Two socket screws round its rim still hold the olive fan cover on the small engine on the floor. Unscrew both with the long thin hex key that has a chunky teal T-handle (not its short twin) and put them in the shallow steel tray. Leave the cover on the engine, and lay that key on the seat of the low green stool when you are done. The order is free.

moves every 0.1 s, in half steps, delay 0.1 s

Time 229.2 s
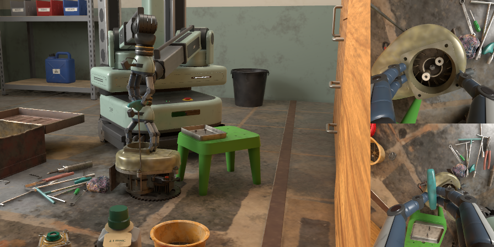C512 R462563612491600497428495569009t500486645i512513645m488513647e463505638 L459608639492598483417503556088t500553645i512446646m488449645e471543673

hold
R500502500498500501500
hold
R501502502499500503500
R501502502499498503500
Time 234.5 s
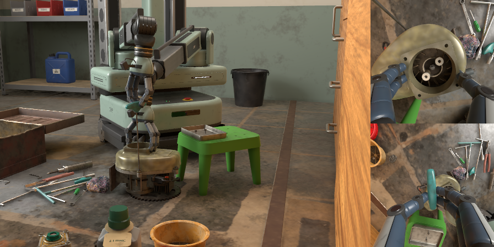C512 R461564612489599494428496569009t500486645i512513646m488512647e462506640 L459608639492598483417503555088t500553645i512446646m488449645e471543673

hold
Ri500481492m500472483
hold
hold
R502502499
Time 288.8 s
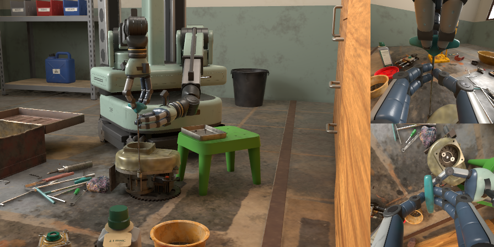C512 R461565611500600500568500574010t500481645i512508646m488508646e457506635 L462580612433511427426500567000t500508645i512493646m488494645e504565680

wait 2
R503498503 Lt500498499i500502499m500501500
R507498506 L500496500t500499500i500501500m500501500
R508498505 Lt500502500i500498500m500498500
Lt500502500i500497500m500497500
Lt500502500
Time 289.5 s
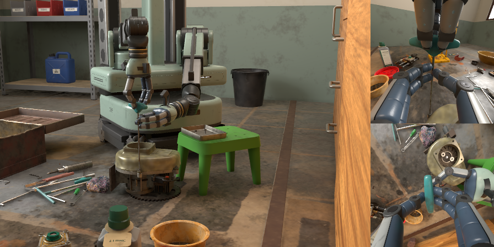C512 R462565611500600500568500574010t500481645i512508646m488508646e457506636 L462580612433511426426500567000t500509645i512491646m488493646e504565680

Li500499500
hold
hold
Lt500496501i500505500m500503501
hold
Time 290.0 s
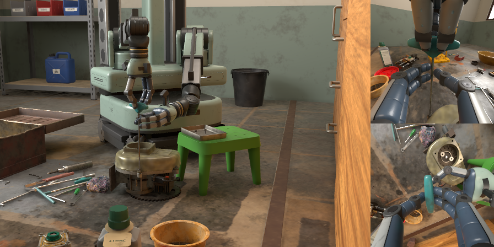C512 R462565611500600500568500574010t500481645i512508646m488508646e458506636 L462580612433511427426500567004t500511645i512490646m488491646e504565680

Lt500501500i500502500m500499500
R500498500 Lt500497498i500502499m500502499
Lt500494497i500504498m500503498
hold
Li500505498m500504499
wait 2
Rt500510497i500492497m500492497
Rt500501500i500499500m500499500
Rt500498500i500502500m500502500
Rt500496500i500504500m500504500
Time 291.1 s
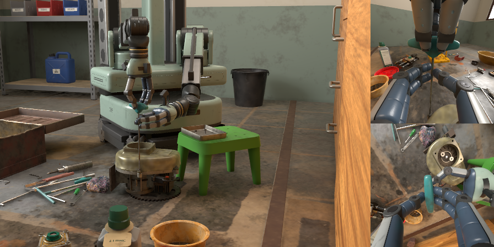C512 R462565611500600500568500574013t500479646i512509647m488509647e458506636 L462580612433511427426500567001t500509645i512491647m488492647e504565680

Rt500494499i500512499m500512499
Rt500494500i500511500
Rt500499500m500508500
Rt500504500
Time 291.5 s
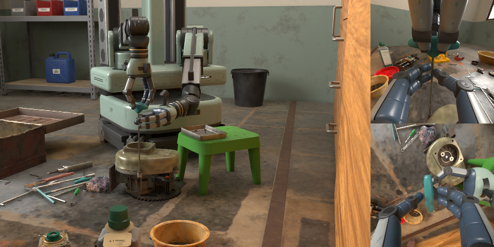C512 R462565611500600500568500574030t500473645i512520646m488520646e458506636 L462580612433511427426500567001t500509645i512491647m488492647e504565680

Rt500505500
hold
R500488500500502500500
R500474500500506500500
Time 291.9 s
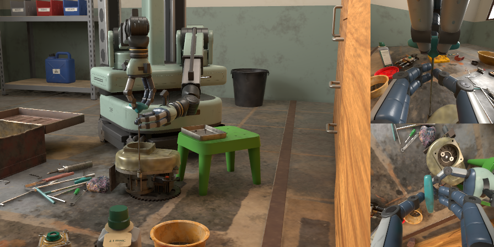C512 R462565611500600500568500574026t500478645i512521646m488521646e458506636 L462580612433511427426500567000t500509645i512491647m488492647e504565680

R500464500500520500500
R500462500500542500500
R500470500500572500500
R498480501500602500500
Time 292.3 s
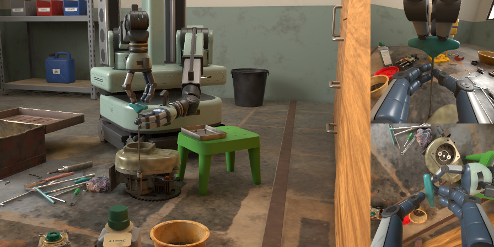C512 R462559611500600500581500559026t500478645i512521646m488521646e457501636 L462580612433511427426500567000t500509645i512491647m488492647e504565680

R497490499500622500500
R497494499500632500500
R499498496500636500500
R499498498500638500500
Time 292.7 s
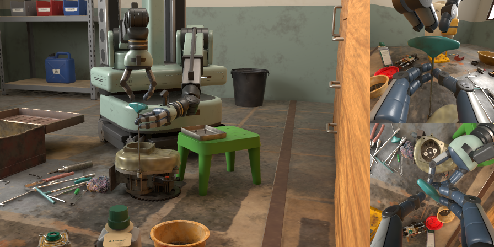C512 R461558611500600500600500491026t500478645i512521646m488521646e457500636 L462580612433511427426500567000t500509645i512491647m488492647e504565680

R497498499500638500500
R497498499500638500500
R497498499500638500500
R497498499500638500500
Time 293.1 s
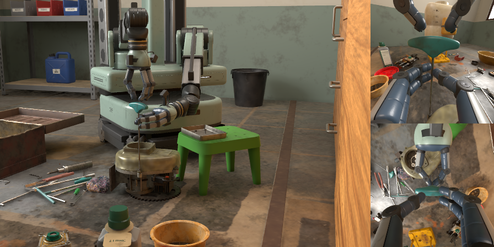C512 R461558611500600500572500430026t500478645i512521646m488521646e457500635 L462580612433511427426500567000t500509645i512491647m488492647e504565680

R497498499500638500500
R499498498500636500500
R499498498500636500500
R500500500500638500500
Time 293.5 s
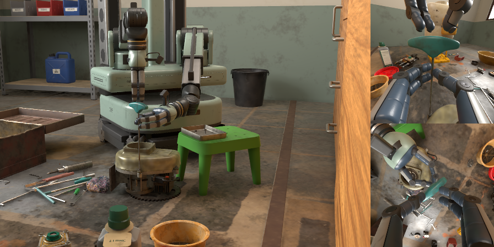C512 R461558610500600500493500400026t500478645i512521646m488521646e457500635 L462580612433511427426500567000t500509645i512491647m488492647e504565680

R500508500500622500500
R500520500498590501500
R500530500498556501500
R500532500500530500500
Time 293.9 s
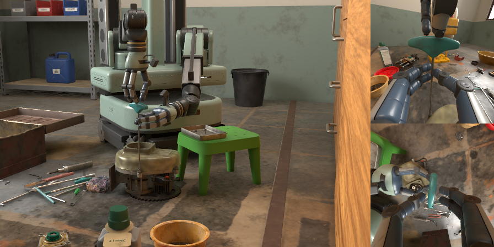C512 R460560610500600500442500418026t500478645i512521646m488521646e456501635 L462580612433511427426500567000t500509645i512491647m488492647e504565680

R501526502500514500500
R501514502500506500500
hold
hold
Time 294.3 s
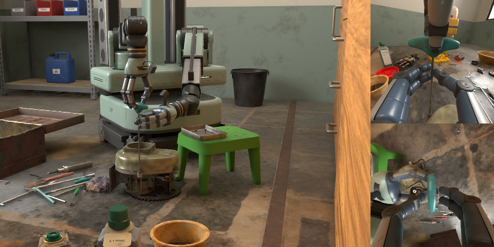C512 R460564610500600500435500424026t500478645i512521646m488521646e456505635 L462580612433511427426500567000t500509645i512491647m488492647e504565680

R500500500
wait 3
Rt500504500i500495500m500495500 Lt500498499i500503499m500502499
Lt500501500i500501500m500501500
Rt500504500i500495500 Lt500502500i500498500m500498500
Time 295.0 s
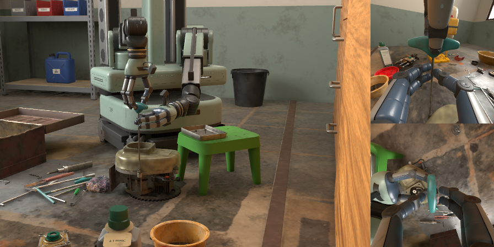C512 R460565610500600500435500424022t500480645i512519647m488519646e456506635 L462580612433511427426500567001t500510645i512491647m488492647e504565680

Rt500504500i500495500m500495500 Lt500502500i500497500m500497500
Rt500504500i500495500m500495500
Rt500504500i500495500m500495500
Rt500501500i500499500m500499500
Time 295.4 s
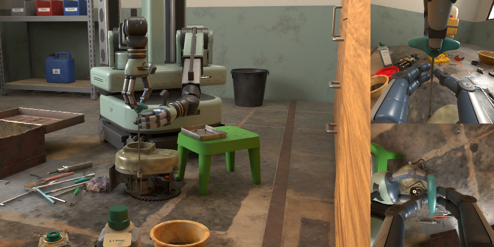C512 R460565610500600500435500424014t500483645i512515647m488514647e456506635 L462580612433511427426500567006t500512646i512489647m488489647e504565680

Rt500508496i500494497m500494497
Rt500516493i500488495m500489495
Rt500521490i500484493m500485493 Lt500501500
R500496500500492500500
R500496500500478500500i500484493m500485493
R500496500500448500500 L500500500
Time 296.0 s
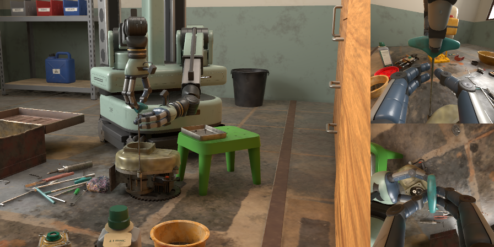C512 R460565610500600500435500424011t500485645i512513646m488513646e456506635 L462580612433511427426500567007t500513646i512488647m488489647e504565680

R501498502500412500500m500485494
R501498502500382500500
R501498502500366500500
R501498502500358500500
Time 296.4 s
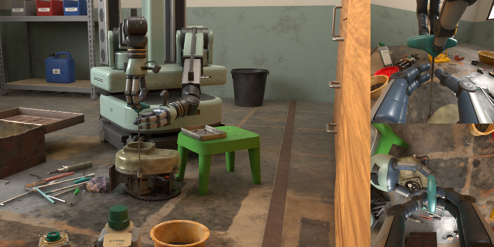C512 R460565610500600500471500404010t500485645i512513646m488513646e456506635 L462580612433511427426500567007t500513646i512488647m488489647e504565680

R500498500500356500500
R500498500500356500500
R500496500500356500500
R500496500500356500500
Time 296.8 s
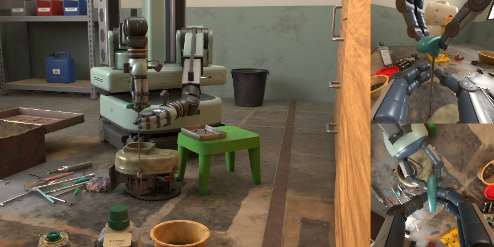C512 R460565610500600500557500418010t500485645i512513646m488513646e456506635 L462581612433511427426500567007t500513646i512488647m488489647e504565680

R500496500500356500500
R500498500500358500500
R502498499500358500500
R502498499501356502500
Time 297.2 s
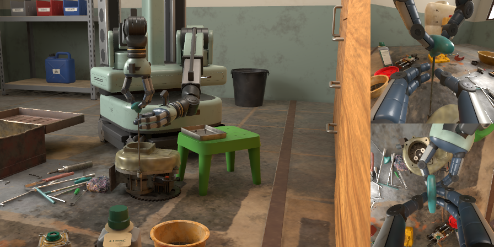C512 R460565610500600500599500485010t500485645i512513646m488513646e456506635 L462581612433511427426500567007t500513646i512488647m488489647e504565680

R502498499501356502500
R500498500500372500500
R500498500500402500500
R500498500500436500500
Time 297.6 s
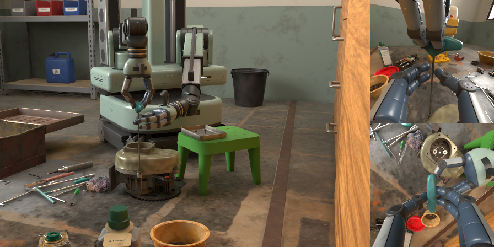C512 R461565610500600500585500552010t500485645i512513646m488513646e457506635 L462581612433511427426500567007t500513646i512488647m488489647e504565680

hold
hold
hold
hold
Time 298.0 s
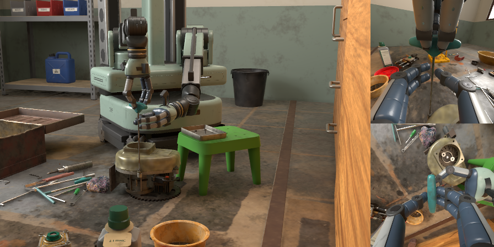C512 R461565610500600500568500573010t500485645i512513646m488513646e457506635 L462580612433511427426500567007t500513646i512488647m488489647e504565680

hold
R500496500 Lt500495500i500506500m500505500
hold
Lt500495500i500506499m500505500
Lt500498499i500502499m500501500
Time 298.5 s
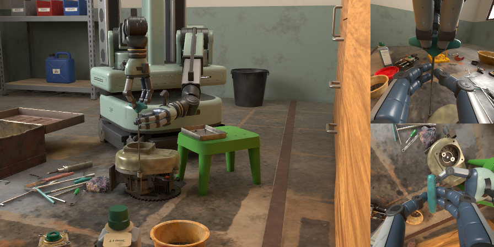C512 R461565610500600500568500573010t500485645i512513646m488513646e457506635 L462580612433511427426500567001t500510646i512492647m488492647e504565680

Lt500495497i500504497m500503498
Lt500493497i500505498m500504498
Lt500493497i500506498
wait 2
Rt500510496i500492497m500492497
R500494500500502500500t500499500i500499500m500499500
R500488500500504500500t500498500i500502500m500502500
R500480500500508500500t500496500i500504500m500504500
R500470500498520501500t500495500i500507500m500507500
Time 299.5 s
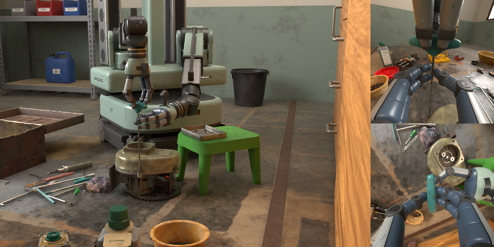C512 R461564610500600500568500573014t500483645i512514647m488514647e457505635 L462580612433511427426500567000t500510646i512492647m488492647e504565680

R501464502500538500500t500495500
R501468502500572500500t500498500
R501478502500606500500
R500488500500630500500
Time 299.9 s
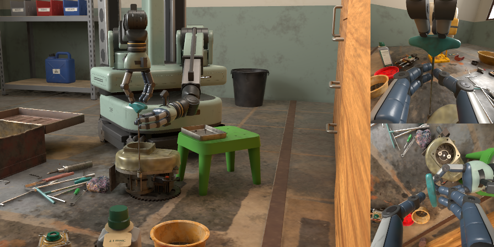C512 R461559610500600500581500558025t500478645i512521647m488520647e456501635 L462581612433511427426500567000t500509646i512492647m488492647e504565680

R500494500500640500500
R500496500500642500500
R500496500500644500500
R501498502500644500500
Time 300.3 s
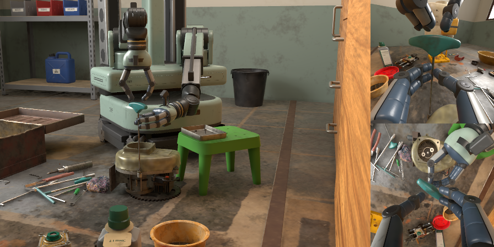C512 R461558610500600500599500487026t500478645i512521647m488521647e456500635 L462581612433511427426500567000t500509646i512492647m488492647e504565680

R503498501500644500500
R503498501500644500500
R500498500500644500500
R500498500500644500500
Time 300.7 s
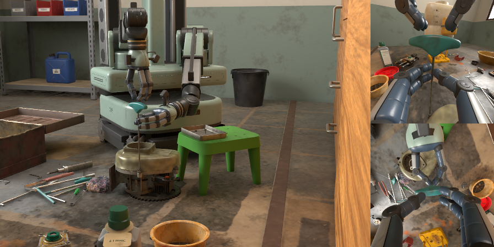C512 R461558610500600500559500419026t500478645i512521647m488521647e457500635 L462581612433511427426500567000t500509646i512492647m488492647e504565680

R500498500500644500500
R501498502500644500500
R501502502500640500500
R501514502500612500500
